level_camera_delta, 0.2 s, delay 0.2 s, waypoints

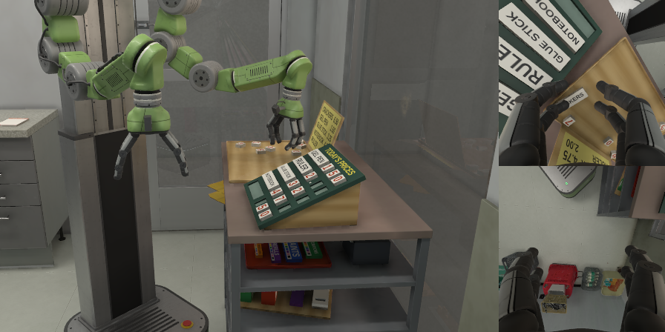R -219 355 1021, 0 100 0, 99 0 16, 126, tips 18 -74 147, 18 74 147, -18 74 147, -18 -74 147. L 114 422 1489, -13 99 4, -77 -12 63, 41, tips 18 29 147, 18 -28 147, -18 -28 147, -18 29 147. Base. Camera 565, 0 32 95, 100 -1 0

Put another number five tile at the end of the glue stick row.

R500500500500499500500r500500500 L489513607502464501499t500500500i500500500m500500500r500500500 B500499500
